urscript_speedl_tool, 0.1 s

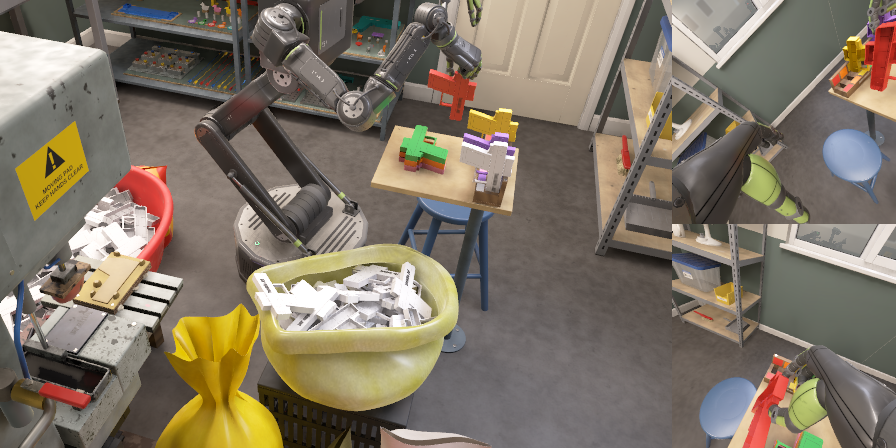R 382 736 1519, 8 92 38, 97 2 -26, 25, tips 15 19 124, 15 73 125, 6 45 63, -10 43 56, -22 42 50. L 416 714 1864, 0 100 0, -88 0 48, 96, tips 15 12 123, 21 -106 124, 4 -106 125, -13 -107 122, -28 -104 102. Base. Camera 975, 3 65 76, 100 -4 0

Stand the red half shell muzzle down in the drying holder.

speedl(in_tool([-0.006, 0.210, 0.018, 0.00, 0.00, 0.00]), a=5) # right
rq_move(227) # right
set_thumb([0.010, 0.030, -0.010]) # right
set_index([0.010, -0.020, -0.010]) # right
set_middle([0.000, 0.000, 0.000]) # right
set_ring([0.000, 0.000, 0.000]) # right
set_little([0.000, 0.000, 0.000]) # right
speedl(in_tool([0.000, 0.000, 0.000, 0.00, 0.00, 0.00]), a=5) # left
rq_move(0) # left
set_thumb([0.000, 0.000, 0.000]) # left
set_index([0.000, 0.000, 0.000]) # left
set_middle([0.000, 0.000, 0.000]) # left
set_ring([0.000, 0.000, 0.000]) # left
set_little([0.000, 0.000, 0.000]) # left
set_base([0.000, 0.000, 0.00])
